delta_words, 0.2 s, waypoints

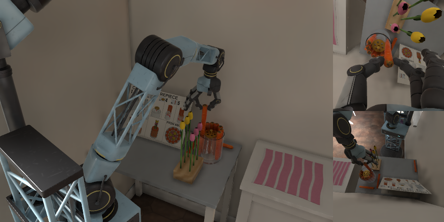R 207 725 1270, -3 99 11, -99 -4 13, 19, tips 0 -22 176, 30 95 176, 0 21 178, -30 94 176. Base. Camera 1806, 1 51 86, 100 -2 0

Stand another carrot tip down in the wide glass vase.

R left 1 down 39 away 1 tipaway 0 close 15t500515494i500500500m500477490r500500500
